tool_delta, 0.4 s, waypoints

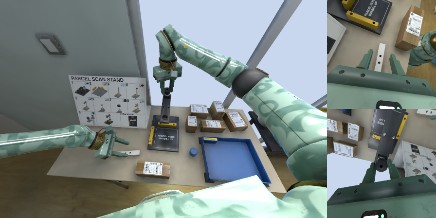R 17 337 405, 0 100 -1, -91 -1 -41, 33. L -183 525 194, 64 77 5, 7 0 -100, 49. Base. Head -12 49. Camera 593, 0 76 65, 100 0 0

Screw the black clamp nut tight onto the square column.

R500501501500500497510 L500500500 B500500500
